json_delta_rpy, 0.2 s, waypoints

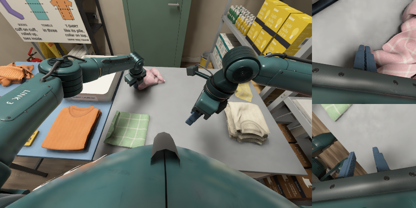R 345 -106 992, 0 26 -96, 87 -47 -13, 40. L 652 151 836, 26 15 -95, 73 -68 9, 2. Base. Head 3 51. Camera 104 4 1350, 63 3 -78, 5 -100 0

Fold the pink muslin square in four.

{"right": {"position": {"x": 2.9, "y": 1.8, "z": 0.9}, "rotation": {"roll": 1.5, "pitch": -0.4, "yaw": 1.0}, "grip": 0.40}, "left": {"position": {"x": -4.8, "y": -3.1, "z": 12.0}, "rotation": {"roll": -0.5, "pitch": 0.5, "yaw": -0.5}, "grip": 0.00}, "base": {"forward": 0.0, "left": -0.2, "turn_left": 0.0}}
